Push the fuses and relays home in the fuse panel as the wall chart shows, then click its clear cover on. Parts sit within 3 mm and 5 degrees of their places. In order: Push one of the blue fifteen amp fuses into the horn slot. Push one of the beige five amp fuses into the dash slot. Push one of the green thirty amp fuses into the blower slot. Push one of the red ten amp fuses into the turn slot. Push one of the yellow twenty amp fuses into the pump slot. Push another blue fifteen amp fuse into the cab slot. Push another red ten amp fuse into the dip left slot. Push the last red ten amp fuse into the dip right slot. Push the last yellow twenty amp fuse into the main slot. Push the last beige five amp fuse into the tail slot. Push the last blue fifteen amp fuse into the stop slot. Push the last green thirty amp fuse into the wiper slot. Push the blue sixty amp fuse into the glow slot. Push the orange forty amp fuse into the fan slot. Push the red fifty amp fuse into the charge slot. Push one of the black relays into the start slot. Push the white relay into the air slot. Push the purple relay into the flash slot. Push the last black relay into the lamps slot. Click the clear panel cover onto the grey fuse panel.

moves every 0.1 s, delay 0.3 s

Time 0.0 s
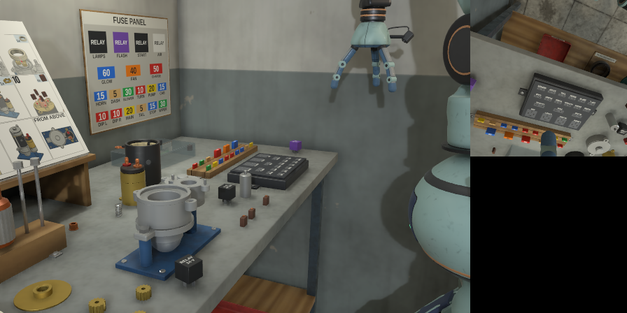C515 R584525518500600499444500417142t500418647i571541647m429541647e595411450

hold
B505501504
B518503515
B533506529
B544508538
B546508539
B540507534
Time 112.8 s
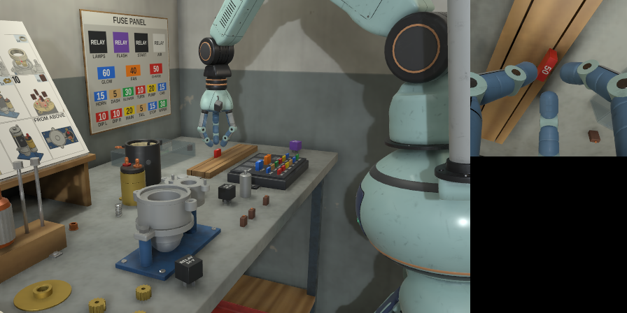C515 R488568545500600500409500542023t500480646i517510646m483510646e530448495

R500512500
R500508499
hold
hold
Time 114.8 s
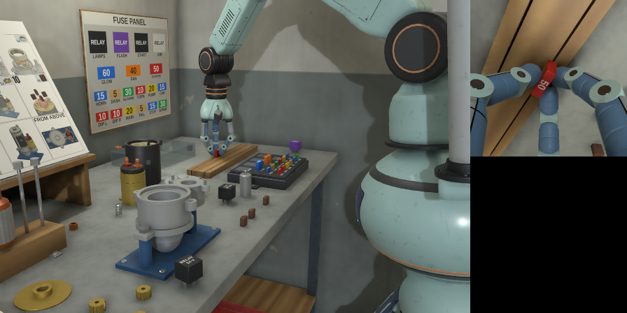C515 R488574544500600500409500542007t500485646i505506647m490507645e528452497

Rt500532476
hold
hold
R501490500
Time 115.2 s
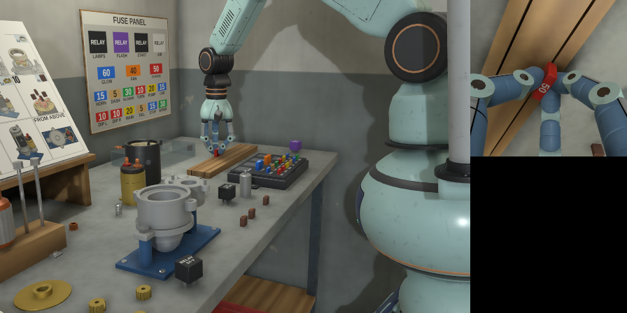C515 R488575545500600500409500542002t500488645i503506645m494506643e529452497

R502480499
R508471497
R515468494
R528477489
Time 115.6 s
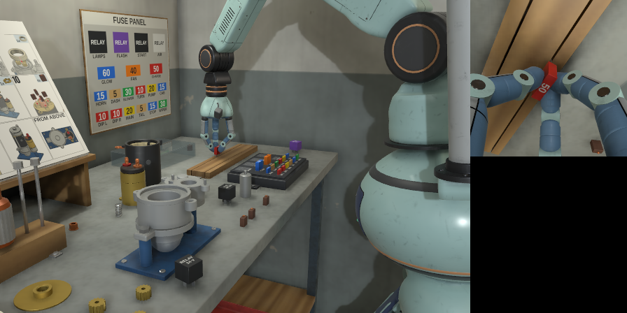C515 R488573545500600500409500542002t500488645i503506645m494506643e529451496

R540489485
R545496483
R545499483
R546500482
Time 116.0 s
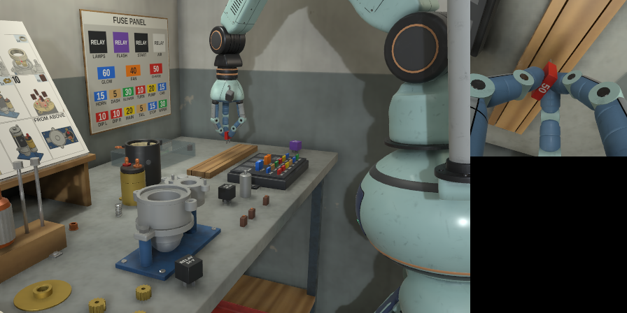C515 R495561542500600500409500542002t500488645i503506645m493506643e536440491

R544501483
R537505486
R529510490
R516514495
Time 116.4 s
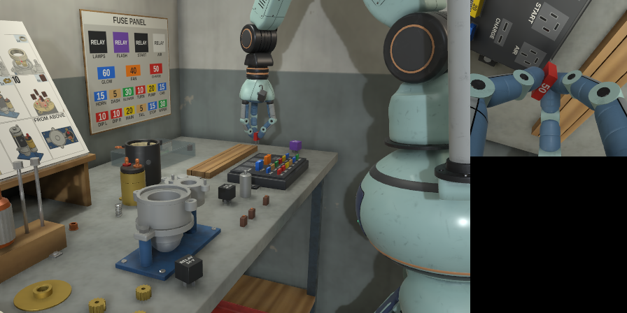C515 R515560534500600500409500542002t500488645i503506645m493506643e545431487

R505515498
R501510499
hold
R500500500
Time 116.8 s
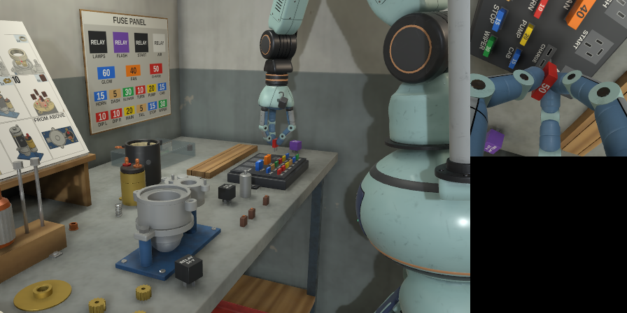C515 R528565529500600500409500542002t500488645i503506645m493506643e549428487

hold
hold
R499501499500498500500
R498501498500496500500
R498502499
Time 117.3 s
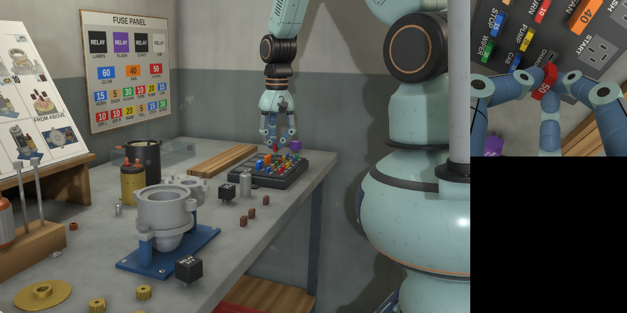C515 R528566529500600500409500542002t500488645i503506645m493506643e548430488

R499504500
R500504500
R500503500
R500503500
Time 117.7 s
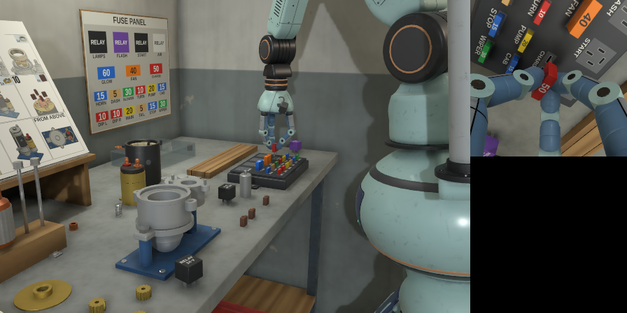C515 R528567528500600500408500538002t500488645i503506645m493506643e548430488

R500504500
R500504500
R500505500
R500507500
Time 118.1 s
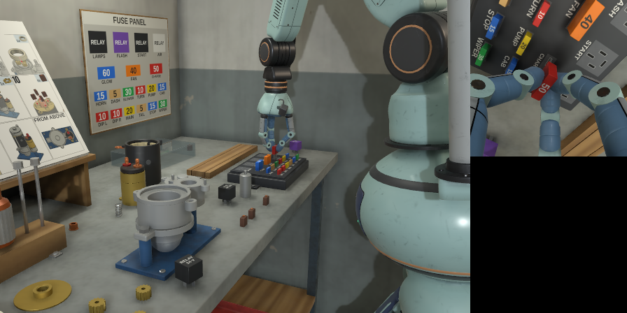C515 R527569528500600500408500539002t500488645i503506645m493506643e547431489

R500508500
R500508500
R500510499t500532477m534478464
R500511500
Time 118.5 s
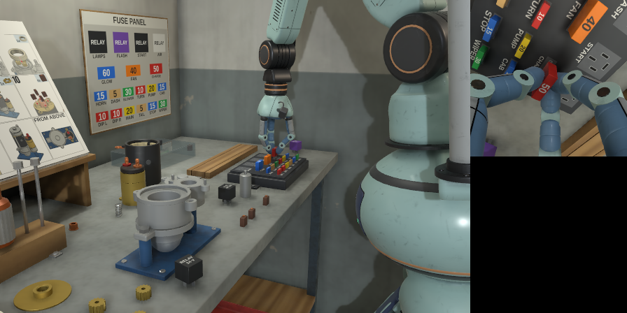C515 R527570528500600500408500539002t500488644i503506645m493506643e546432490

R500511500i465475457
hold
hold
R500505500t500517490i479485482m520487485
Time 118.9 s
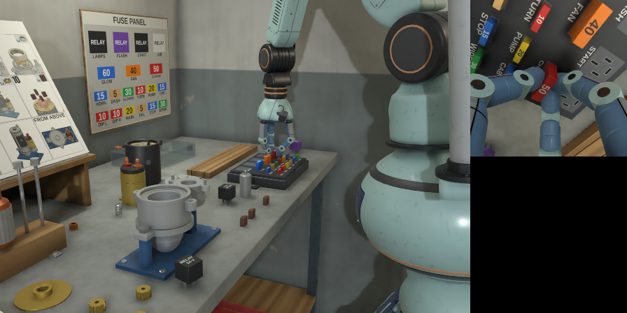C515 R527572528500600500408500538002t500488644i503506645m494506643e546433491

R500502500t500501500i499500500m501500500
R500501500t500498500i501501500m499501500
R500501500t500496500i503502500m497502500
R500500500
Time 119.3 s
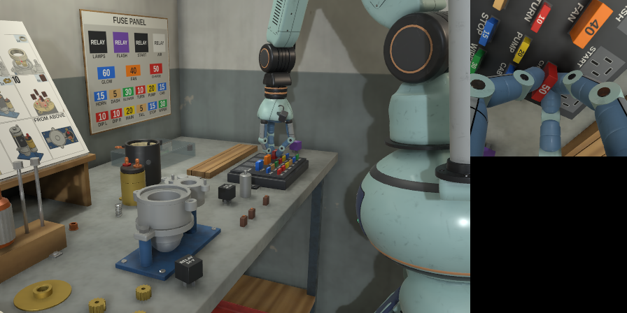C515 R528572528500600500408500538003t500488644i503506645m493506643e546433491

R500497499
R497485494500502500500t500501500
R494474487500506500500t500498500i508503500m495502501
R491473480500511500500t500487501i520508500m485507502
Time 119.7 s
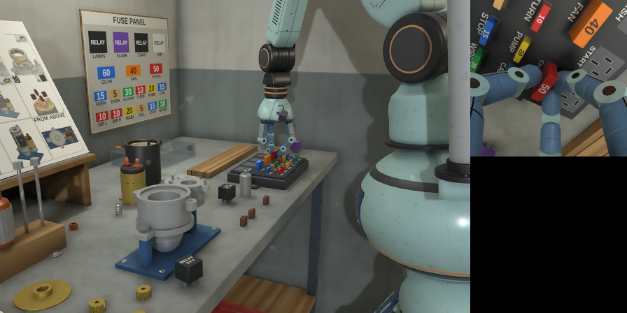C515 R527572528500600500408500539010t500484645i506509646m491508644e546433491

R488478475500516500500t500486502i519507501m485507502
R487484473500518500500i514505501m488505502
R487490475499519501500t500495501
R488494477499519501500
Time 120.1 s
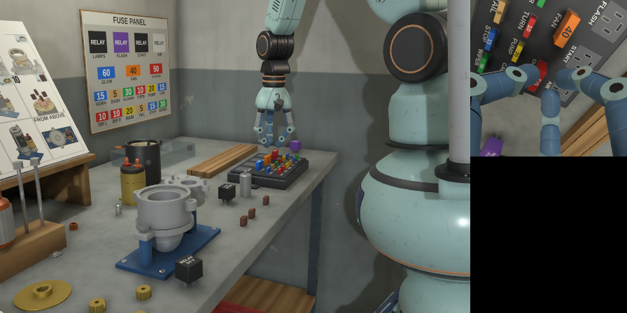C515 R525563523500600500412500547021t500480645i513511646m485511645e548427483

R490496478499518500500m498501500
R491497479500518500500i501500500
R492498480500519500500
R492498481499519501500
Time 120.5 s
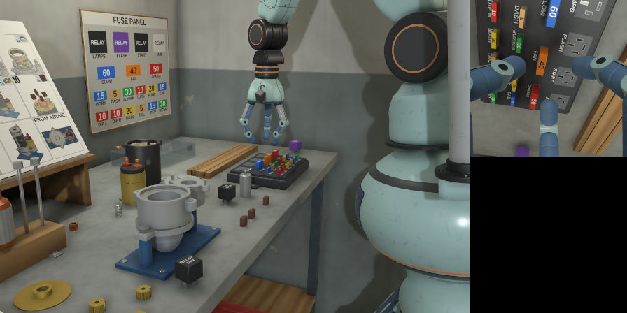C515 R519558512500600500429500570046t500469647i527516647m474515647e549422474

R492499482499518501500
R492500482499519500500
R492500483499519500500
R492500483500519500500
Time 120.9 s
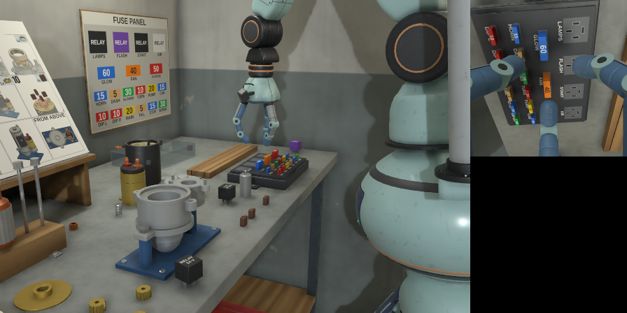C515 R516557503500600501451499587047t500468647i527516647m473516646e548421470

R493500482500519500500
R493500482499519501500
R493500483499518501500
R492501482500518500500
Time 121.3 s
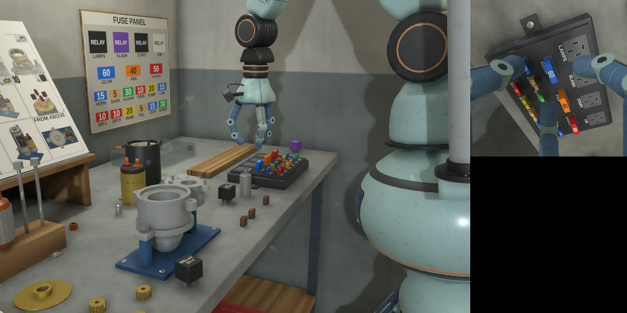C515 R512557495500600501478500598048t500468647i527516647m472516646e547420466

R492501482500519500500
R492501481499519500500
R491501480499519500500
R490502479500519500500
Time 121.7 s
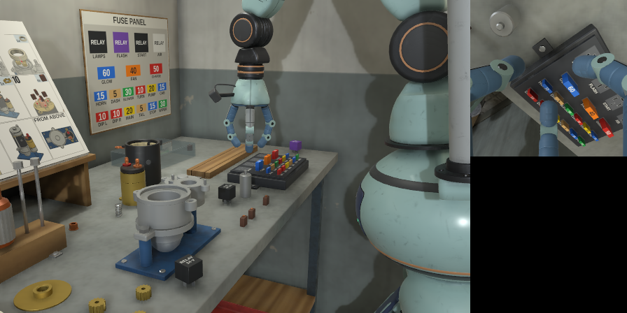C515 R509557488500600501506499600048t500468647i527516647m472516646e546420463

R489503478500519501500
R489504476499518501500
R488506474499519500500
R486511474499518500500
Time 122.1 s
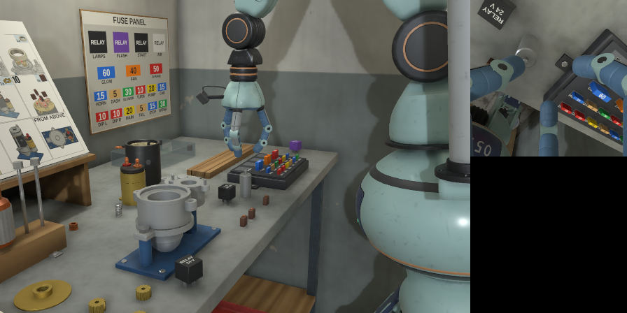C515 R505557479500600501535499594048t500468647i527516647m472516646e544420460

R486517475499517500500
R490518484500513500500
R495517492500508501500
R498510497
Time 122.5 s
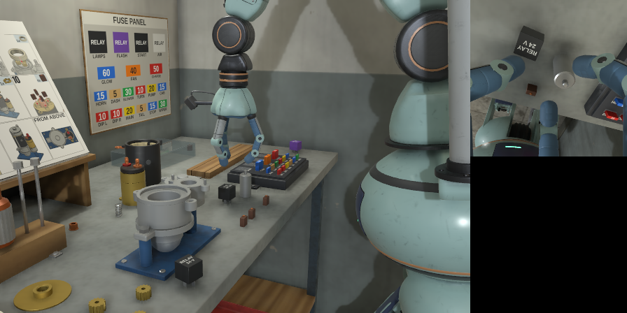C515 R500560469500600500557500582048t500468647i527516647m472516646e539422456

R500504499500501500500
hold
hold
R501507503
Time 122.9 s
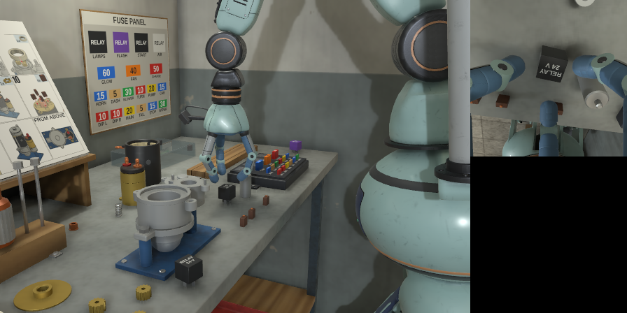C515 R496567463500600500570500572048t500468647i527516647m472516646e532426456

R501515505500499500500
R501517504
R500515502500499500500
R500508500
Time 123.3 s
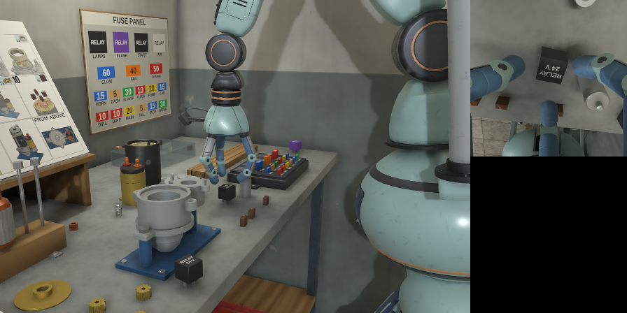C515 R496568463500600501570499571048t500468647i527516647m472516646e531427456

R500502500
hold
Rt500505500i496497500m504497500
hold
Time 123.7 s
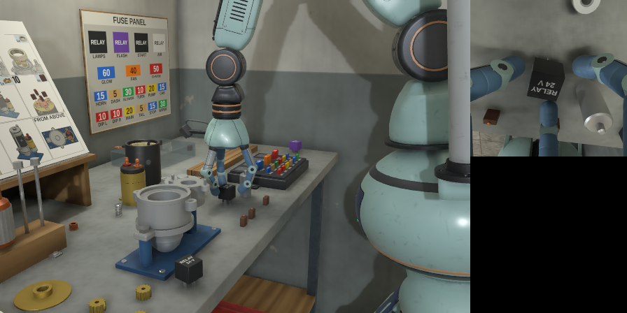C515 R496575465500600500569499572048t500468647i527516647m472516646e526431458

Rt500505500i496497500
Rt500505500i496498500m504498500
Rt500505500i496498500m504498500
Rt500505500i496498500m504498500
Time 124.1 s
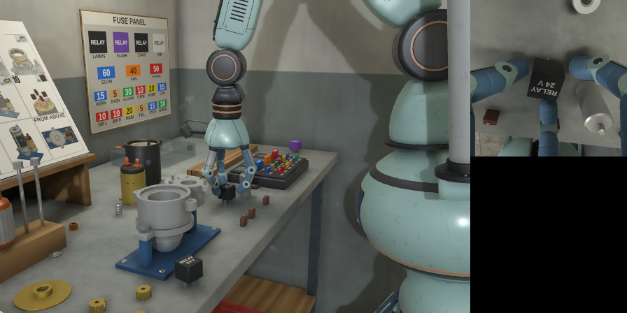C515 R497575465500600501569499572040t500473647i524514647m475514646e526431458

Rt500505500i496498500m504498500
Rt500502499i498499499m502499499
Rt500504498i494496497m506496497
Rt500506497i491495496m509495496
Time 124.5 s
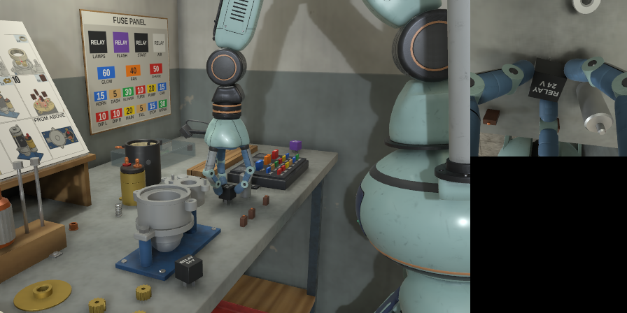C515 R497575465500600501569499572031t500478647i521512647m479512647e526431458

hold
Rm508496497
hold
hold
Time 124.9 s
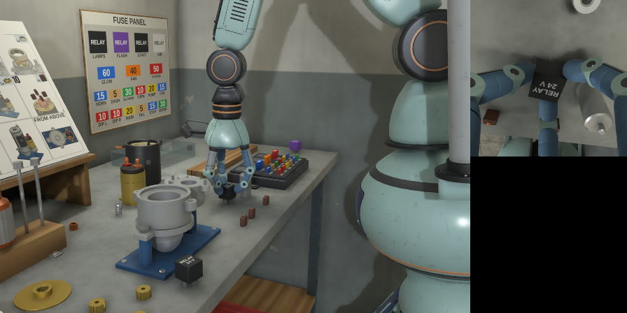C515 R497575465500600501569499572029t500479646i520511646m480512646e526431458

R500490500500498500500
R500480500500496500500
R500476500500490501500
R500477501500484500500
R499479503500482500500
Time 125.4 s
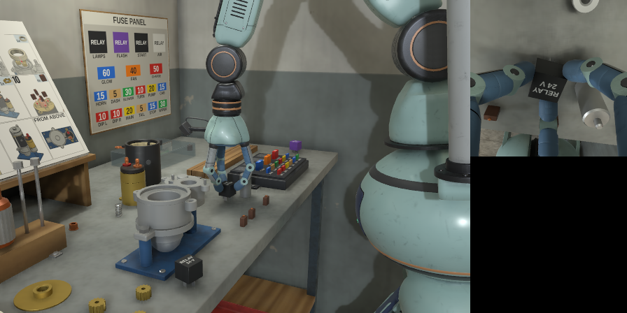C515 R496572465500600501567499574029t500479646i520511646m480512646e528430458

R499481506500482500500
R499484510500481499500
R498488513500481499500
R499492514500482500500
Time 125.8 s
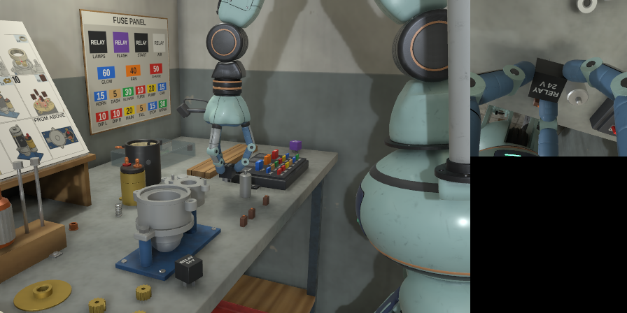C515 R496562466499600500548500588029t500479646i520511646m480512646e536424456

R501495515500482500500
R502498515501481500500
R503499514501481500500
R504499512500482500500
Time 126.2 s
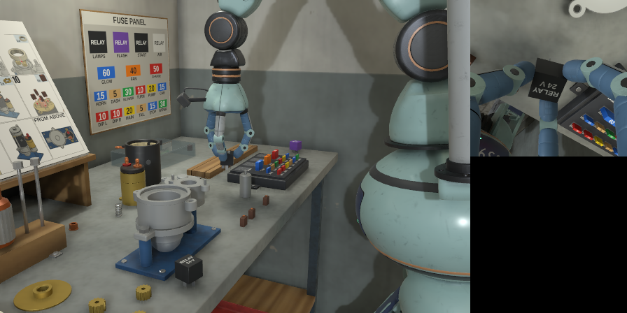C515 R496557471500600500522500598029t500479646i520511646m480512646e540421457

R504499512500482500500
R504500512501482500500
R504500512501482500500
R504500511500481499500
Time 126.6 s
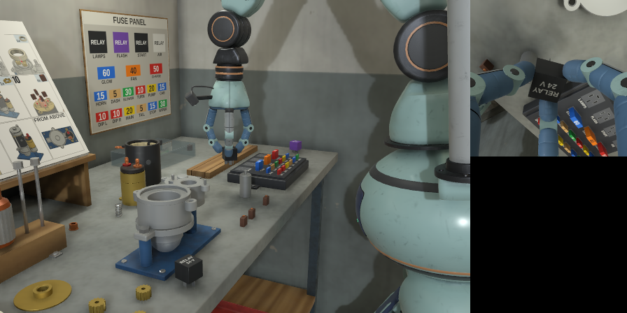C515 R498557477500600500493500600029t500479646i520511646m480512646e541421459

R504500511500481499500
R505500510500482500500
R505500510501482500500
R504500510501482500500
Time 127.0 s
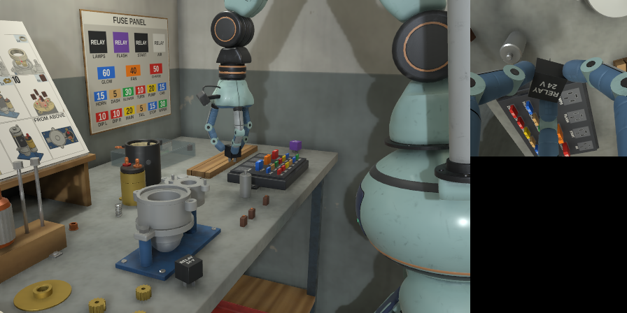C515 R499557482500600500469500595029t500479646i520511646m480512646e542421461

R504500510500481500500
R504500510500481500500
R504501510501482500500
R504501510501482499500
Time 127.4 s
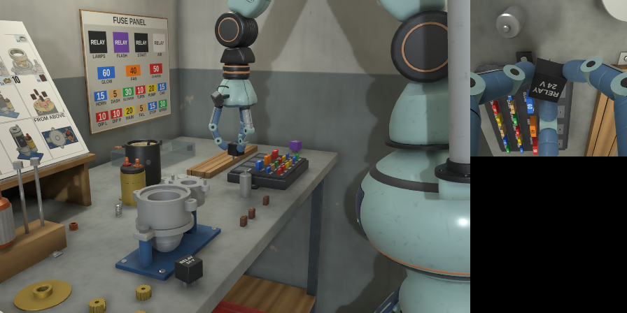C515 R501557487500600500441500581029t500479646i520511646m480512646e543421463

R504500510500482499500
R504500510500482500500
R504500510500482500500
R505500510500481500500
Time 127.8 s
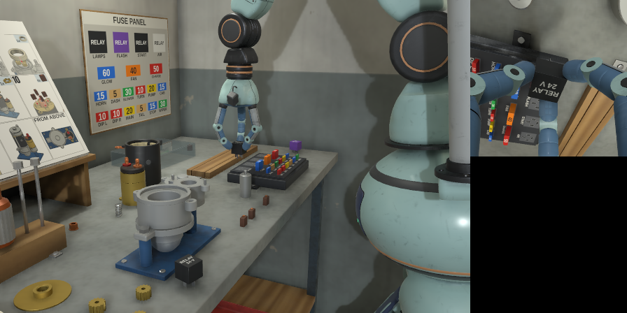C515 R503557490500600501423500563029t500479646i520511646m480512646e543422465

R504500510501482500500m509497497
R504501511501482500500
R504501510500481500500
R505500511500481499500
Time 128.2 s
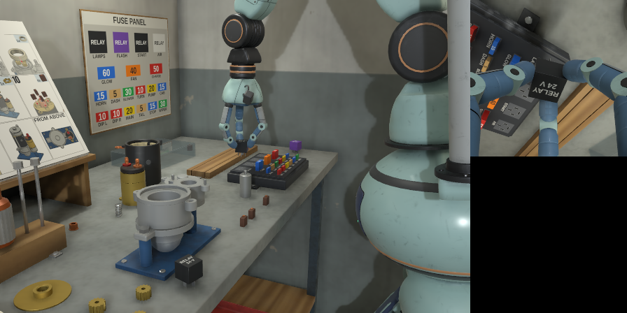C515 R505557495500600500407500536029t500479646i520511646m480512646e544422467

R505500511501482499500
R505501511501482500500
R505501512500482500500
R505501513500482500500
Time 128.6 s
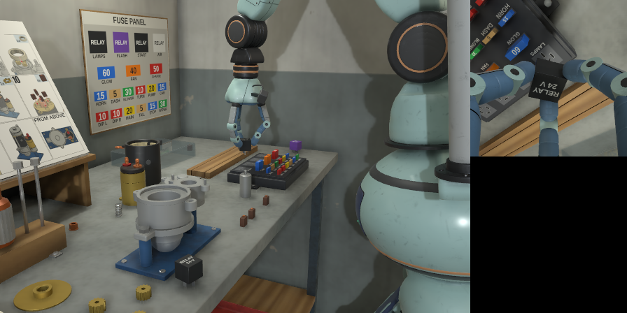C515 R507557500500600500400500508029t500479646i520511646m480512646e544422469

R505501513500481500500
R505501513501481500500
R505501514501482500500
R505501516500482499500
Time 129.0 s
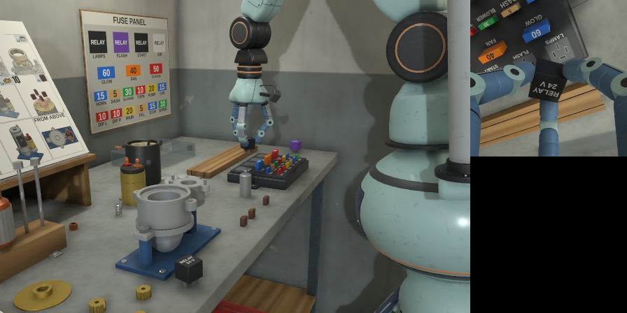C515 R509558505500600500402500480029t500479646i520511646m480512646e545423471

R506501517500482499500
R507501518501481500500
R507502518501481500500
R507503519500482500500
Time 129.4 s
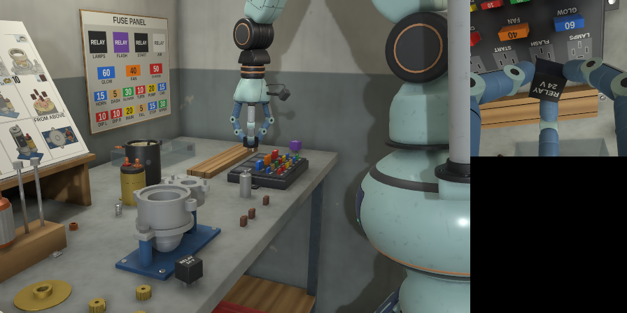C515 R512558512500600500412500453029t500479646i520511646m480512646e545424474

R507506519500483500500
R505510515501487499500
R503512509501492500500
R502509504
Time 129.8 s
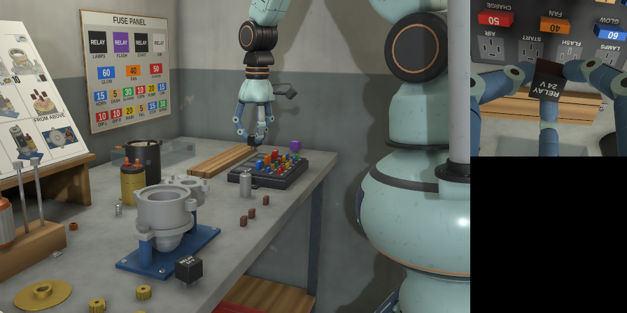C515 R515559520500600500428500431029t500479646i520511646m480512646e546426479

hold
hold
hold
R500505500500498500500
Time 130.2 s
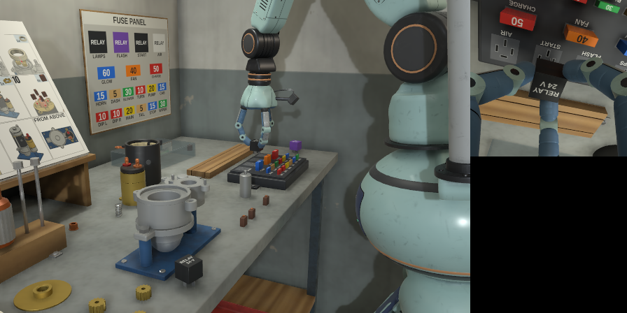C515 R516563524500600500436500423029t500479646i520511646m480512646e544429483

R500509501500497500500
R500509501
R500506501
R500504500
R500504500
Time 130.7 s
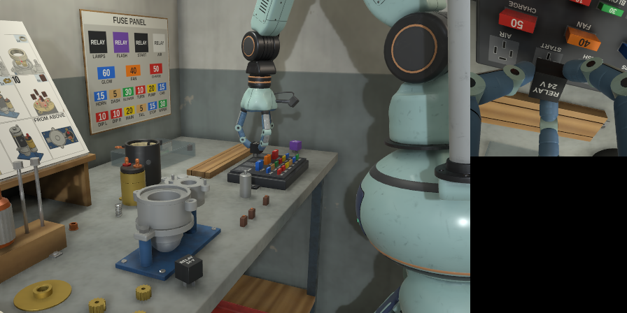C515 R516565524500600500437500422029t500479646i520511646m480512646e543430484

R500504500
R500504500
hold
hold
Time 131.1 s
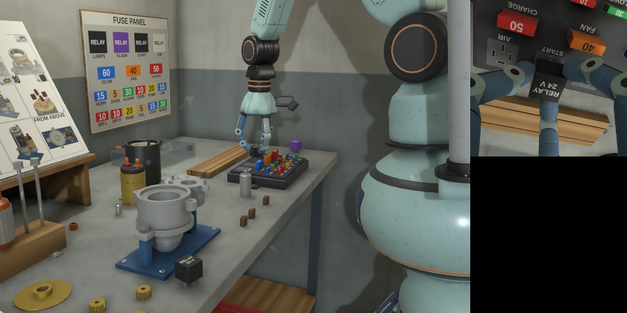C515 R516568524500600501438500422029t500479646i520511646m480512646e542431486

hold
R500504500t500510496i485493493m515492493
R500506500t500517492i476488487m523487487
R500507500t500519490i473486484m526485484
